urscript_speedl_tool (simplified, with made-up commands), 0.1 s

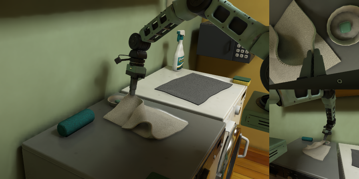R 10 462 1118, -11 97 -23, -37 18 91, 3. Camera 1400, 2 37 93, 100 -5 0

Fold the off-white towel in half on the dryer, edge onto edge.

speedl(in_tool([-0.001, 0.003, 0.004, -0.01, -0.04, -0.06]), a=5)
rq_move(255)
